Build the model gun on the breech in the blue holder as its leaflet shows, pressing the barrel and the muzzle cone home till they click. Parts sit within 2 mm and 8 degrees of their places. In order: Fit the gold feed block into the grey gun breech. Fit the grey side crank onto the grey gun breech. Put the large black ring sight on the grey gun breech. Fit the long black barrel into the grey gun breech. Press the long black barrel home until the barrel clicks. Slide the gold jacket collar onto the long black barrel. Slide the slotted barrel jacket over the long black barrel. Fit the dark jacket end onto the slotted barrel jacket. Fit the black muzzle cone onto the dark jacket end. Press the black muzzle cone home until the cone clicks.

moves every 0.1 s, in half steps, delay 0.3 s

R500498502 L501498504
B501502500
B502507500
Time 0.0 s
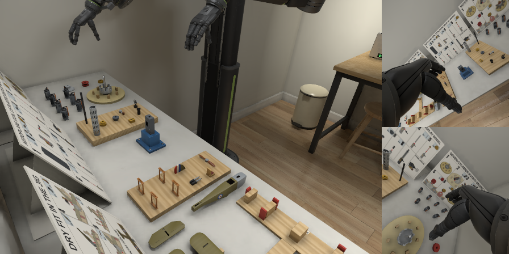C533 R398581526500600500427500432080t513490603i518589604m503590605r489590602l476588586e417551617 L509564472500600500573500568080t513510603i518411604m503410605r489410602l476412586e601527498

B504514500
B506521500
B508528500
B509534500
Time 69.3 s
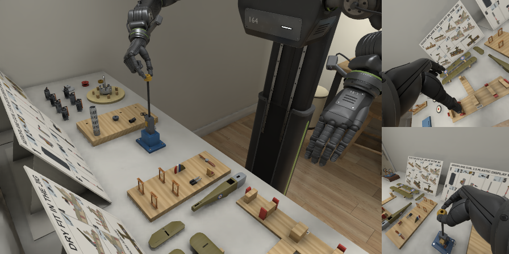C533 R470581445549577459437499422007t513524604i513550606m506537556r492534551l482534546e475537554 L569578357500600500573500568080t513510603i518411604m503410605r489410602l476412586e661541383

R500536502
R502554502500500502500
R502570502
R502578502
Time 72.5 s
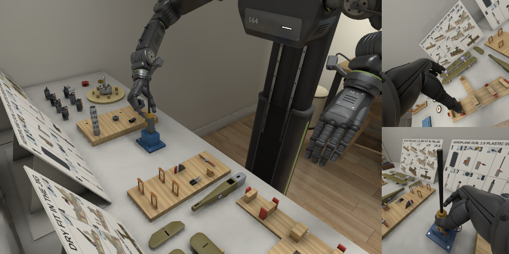C533 R470615445548577459437498422025t513512604i513563605m506537559r492534552l482534547e479553548 L569578357500600500573500568080t513510603i518411604m503410605r489410602l476412586e661541383

R498498502l500500501
R495496507r500499501
R483492517498504498500l501499502
R465486531497510496500
R441486543495516495500
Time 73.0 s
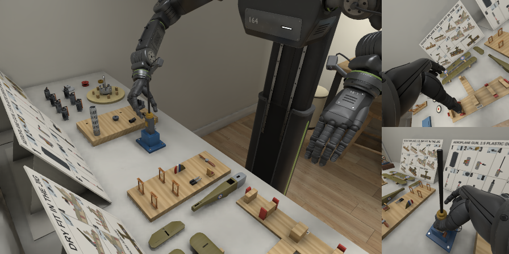C533 R470615445548577459437498422031t513509605i513569605m506536562r492534554l482534548e479553548 L569578357500600500573500568080t513510603i518411604m503410605r489410602l476412586e661541383

R418488553493524493500
R396496555490528492500
R379506554490532490500
R370516545490530490500
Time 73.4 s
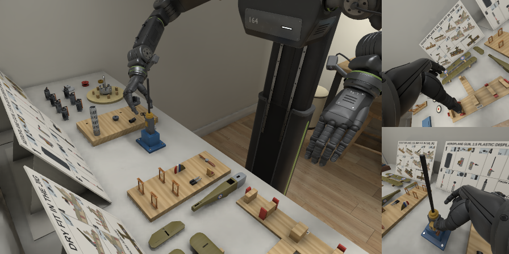C533 R464613449547576456433498426031t513509605i513569605m506536562r492533555l483533550e479550551 L569578357500600500573500568080t513510603i518411604m503410605r489410602l476412586e661541383

R365524538492528491500
R364534524493524495500
R375542508495518497500
R417544476
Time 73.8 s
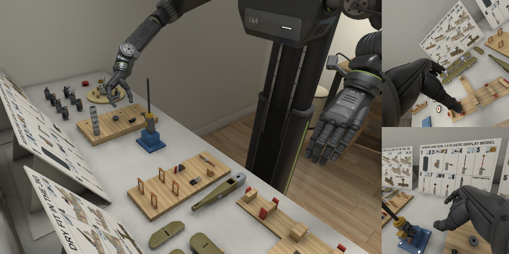C533 R443613457543570444421499438031t513509605i513569605m506536562r492533555l483533550e481553552 L569578357500600500573500568080t513510603i518411604m503410605r489410602l476412586e661541383

R463542450500506498500
R498534443
R516524453
R517512469
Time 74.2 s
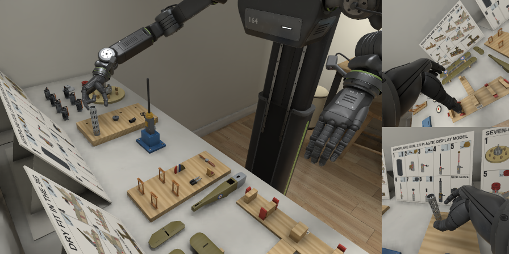C533 R421620459539567436415499448031t513509605i513569605m506536562r492533555l483533550e481564538 L568578357500600500573500568080t513510603i518411604m503410605r489410602l476412586e661541383

R515506479
hold
R503502495
hold
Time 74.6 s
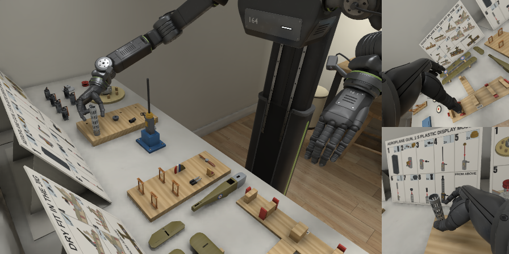C533 R422625450538567436414500449031t513509605i513569605m506536562r492533555l483533550e480568530 L569578357500600500573500568080t513510603i518411604m503410605r489410602l476412586e661541383

hold
hold
R502502502t500503500i500497500
R502506502t500505500i500495500
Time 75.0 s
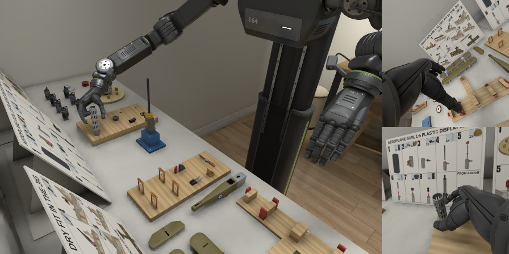C533 R422625449538567436414500449031t513509605i513569605m506536562r492533555l483533550e480568530 L569578357500600500573500568080t513510603i518411604m503410605r489410602l476412586e661541383

R502508500i500495500
R502508500t499504500i499495500
R502506500t499504500i499495500
R500504502t500504500i500496500
R500502502t500504500i500495500
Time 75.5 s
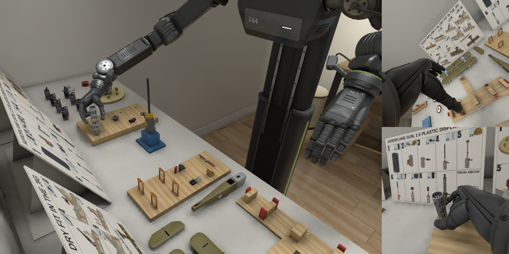C533 R422626449538567436414500449025t513513605i513565605m506536562r492533555l483533550e481569529 L569578357500600500573500568080t513510603i518411604m503410605r489410602l476412586e661541383

Rt500505500i500495500
Rt500505500
Rt500505500i500495500
Rt500505500i500495500
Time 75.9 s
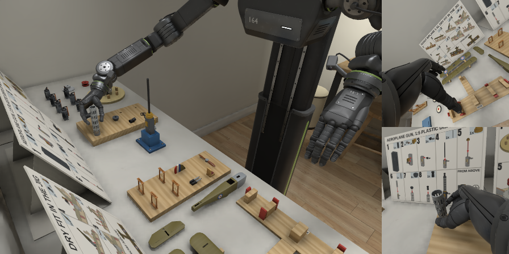C533 R422627449538567436414500449018t513517605i513560605m506536562r492533555l483533550e481569528 L569578357500600500573500568080t513510603i518411604m503410605r489410602l476412586e661541383

Rt500505500
Rt500501500i500499500
Rt500505498i501494498m500500499r500500499l500500499
Rt500507498i501492498m500500497r500500497l500500498
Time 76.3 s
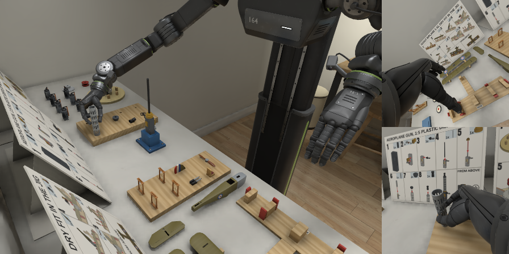C533 R422628449538567436414500449011t513522605i512555605m506536562r492533555l483533550e481569528 L569578357500600500573500568080t513510603i518411604m503410605r489410602l476412586e661541383

Rt500509498i501491498
Rt501509498i501492498m500500497l500500498
Rm500500497r500500498l500500498
Rr500500498
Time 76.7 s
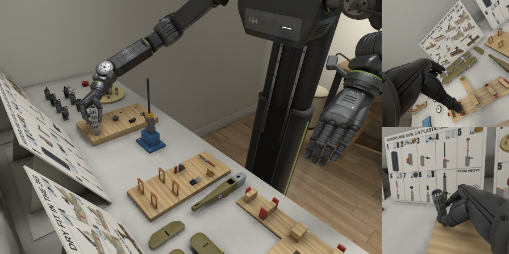C533 R422628449538567436414500449009t512523604i513553605m506536560r492533554l482533549e481569528 L569578357500600500573500568080t513510603i518411604m503410605r489410602l476412586e661541383

R502498502
R502496502m500500498r500500498l500500498
R502492502
R502488502e493488507
R502484502m500501498r500501499l500501499
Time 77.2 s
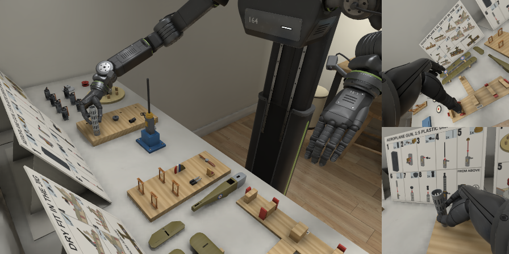C533 R422627449538567436414500449009t513523605i513553605m506536557r492533551l482533547e481569528 L569578357500600500573500568080t513510603i518411604m503410605r489410602l476412586e661541383

R500482502
R500478502
R500476502
R502472502r499501499l500501499
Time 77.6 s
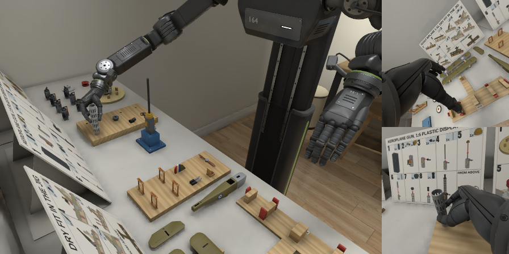C533 R423626449538567436414500449009t513523605i513553605m506537555r492534549l482534545e480568529 L569578357500600500573500568080t513510603i518411604m503410605r489410602l476412586e661540383

R508464501
R516452499500498500500
R534436498500494500500
R550424497498488500500
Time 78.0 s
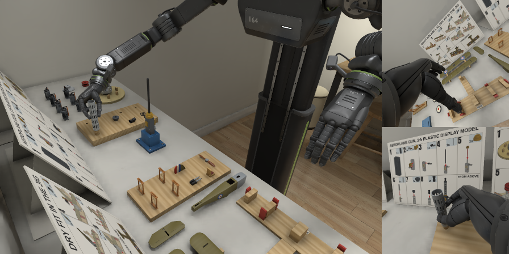C533 R423621449538567436414500449009t513523605i513553605m506538554r492535549l482535544e479566532 L569578357500600500573500568080t513510603i518411604m503410605r489410602l476412586e661540383

R568414496498484500500
R580408494498482500500
R586404493500482498500
R588402493500482498500
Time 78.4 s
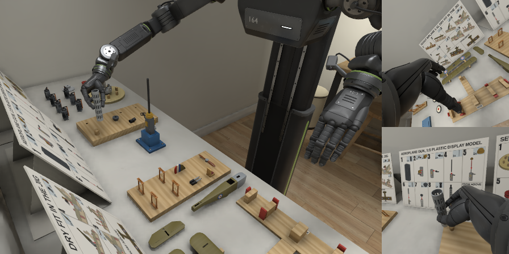C533 R429610448540567438416500445009t513523605i513553605m506538554r491535548l482535544e478559540 L569578357500600500573500568080t513510603i518411604m503410605r489410602l476412586e661540383

R590404492500482498500
R590404492498482498500
R592406492498480498500
R592408492498480498500
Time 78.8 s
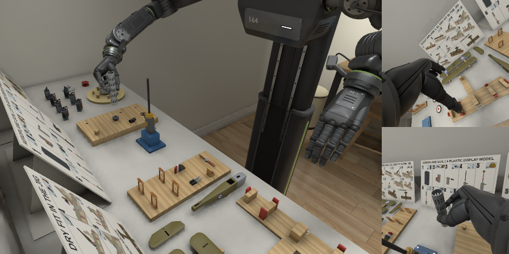C533 R443594447546567442422500437009t513523604i513553605m506538554r491535548l482535544e476546550 L569578357500600500573500568080t513510603i518411604m503410605r489410602l476412586e661540383

R584418491498480498500
R572432493500482498500
R556450494500484498500
R542468497500486500500
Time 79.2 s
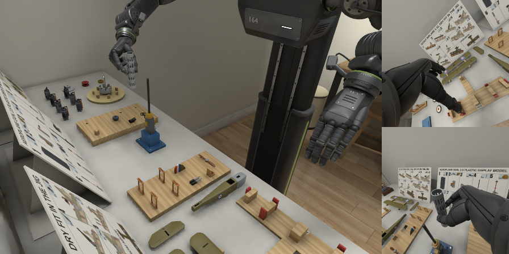C533 R459577446552567447429499429009t513523604i513553605m506538554r491535548l482535544e475535555 L569578357500600500573500568080t513510603i518411604m503410605r489410602l476412586e661540383

R526486497498490500500
R514498500
R506504501
hold
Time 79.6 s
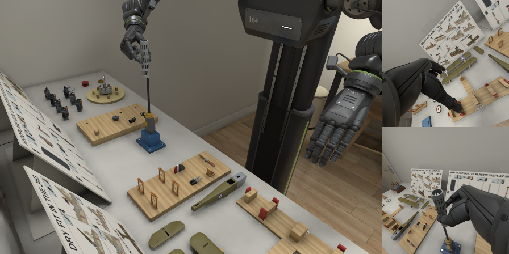C533 R469569445557567452436500423009t513523604i513553605m506538554r491535548l482535544e476531557 L569578357500600500573500568080t513510603i518411604m503410605r489410602l476412586e661540383

R502502502
hold
hold
R500500502
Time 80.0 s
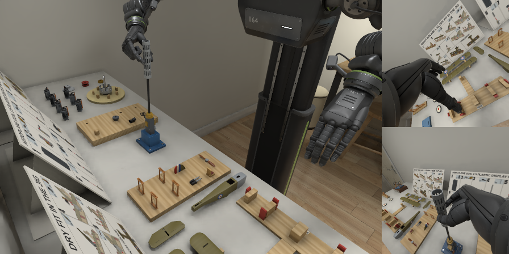C533 R470570445558566452437499422009t513523604i513553605m506538554r491535548l482535544e476531557 L569578357500600500573500568080t513510603i518411604m503410605r489410602l476412586e661540383

R500504502
R501518504
R503534504
R502554502e499518492
R500570502
R500586502
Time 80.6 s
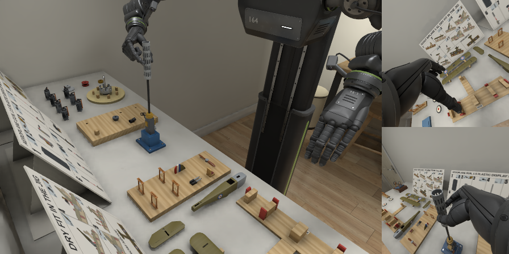C533 R470571445558566452437499422009t513523604i513553605m506538554r491535548l482535544e476532556 L569578357500600500573500568080t513510603i518411604m503410605r489410602l476412586e661540383

R500594502
R502588502
R502576502500500502500
R503556504
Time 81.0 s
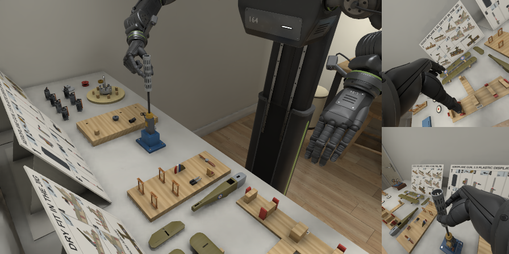C533 R470583445558566452437499422009t513523604i513553605m506538554r491535548l482535544e476536555 L569578357500600500573500568080t513510603i518411604m503410605r489410602l476412586e661540383

R501540504
R501526504
R500516502
hold
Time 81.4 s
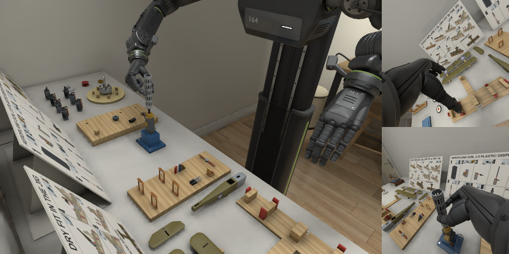C533 R470597445558566452437499422009t513523604i513553605m506538554r491535548l482535544e477545552 L569578357500600500573500568080t513510603i518411604m503410605r489410602l476412586e661540383

R500504502
hold
hold
hold
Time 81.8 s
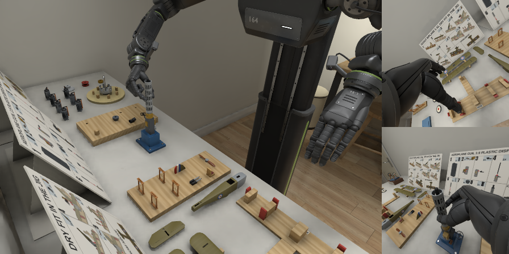C533 R470601445558566452437499422009t513523604i513553605m506538554r491535548l482535544e478547552 L569578357500600500573500568080t513510603i518411604m503410605r489410602l476412586e661540383

R500504500
R500508498t502508498r500501500
hold
R500504500
R502502502
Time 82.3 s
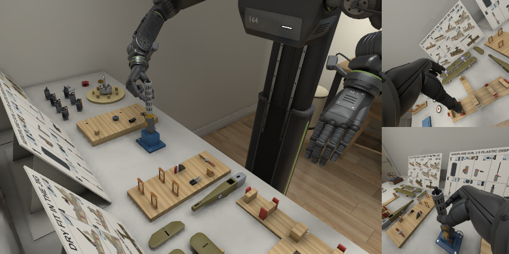C533 R470601445557567452437499422009t513523604i513553605m506538554r491535548l482535544e478548552 L569578357500600500573500568080t513510603i518411604m503410605r489410602l476412586e661540383

R503500504
hold
hold
hold
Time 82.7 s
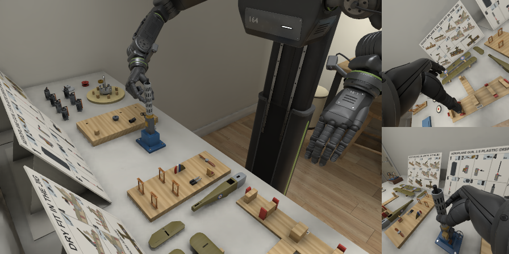C533 R470602445558566452437499422009t514523605i513553605m506538554r491536548l482535544e478549551 L569578357500600500573500568080t513510603i518411604m503410605r489410602l476412586e661540383

hold
Rt499508498
R502500502496500503500
R503502504493500505500
R503504506493500505500
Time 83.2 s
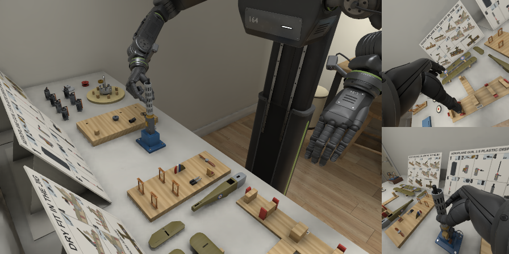C533 R470602445557567452437499422009t514523605i513553605m506538554r491536548l482535544e478548551 L569578357500600500573500568080t513510603i518411604m503410605r489410602l476412586e661540383

hold
R502502502498500502500
hold
hold
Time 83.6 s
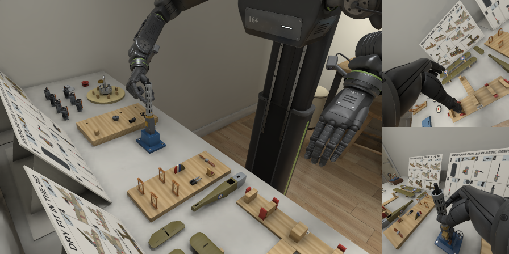C533 R470603445556566450437495422009t513523604i513553605m506538554r491536548l482535544e479549552 L569578357500600500573500568080t513510603i518411604m503410605r489410602l476412586e661540383

hold
R500500502t500504499i500496499
Rt499500500i500499500
Rt500499500i500501500
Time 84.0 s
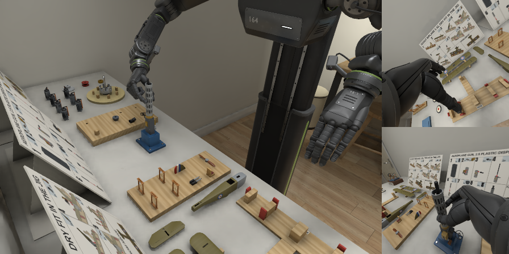C533 R470603445555567450437494422009t513523604i513553605m506538554r491536548l482535544e480550552 L569578357500600500573500568080t513510603i518411604m503410605r489410602l476412586e661540383

Rt500498500i500502500
Rt500498500i500502500
Rt500497500i500503500
Rt500492500i500509500m500499503r500500501l500500501
Rt500487500i500514500m500500505l501498503
